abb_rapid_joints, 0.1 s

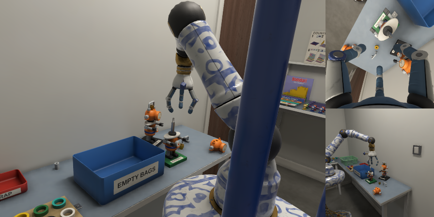R joints -26 38 -58 89 33 71 -66, 540 -106 1025, 0 -1 -100, 88 48 0, 72, tips 0 -44 146, 38 22 146, -38 21 147. Torso joints 539. Base. Camera -282 422 1305, 85 -45 -28, -46 -89 6
MoveAbsJ [-26.2,38.2,-57.7,89.3,33.2,70.7,-65.6], vmax, fine, tool0;
g_MoveTo 71.6;
Set_thumb [0.0,-44.1,146.3];
Set_index [38.0,21.5,146.4];
Set_middle [-38.0,21.5,146.5];
Set_torso [538.8];
Set_base [0.0,0.0,0.0];

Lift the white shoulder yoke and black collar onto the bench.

MoveAbsJ [-33.5,37.6,-60.6,94.2,34.2,68.7,-54.5], vmax, fine, tool0;
g_MoveTo 72.3;
Set_thumb [0.0,-44.7,146.3];
Set_index [38.6,21.7,146.4];
Set_middle [-38.4,21.5,146.5];
Set_base [-0.1,0.0,0.0];
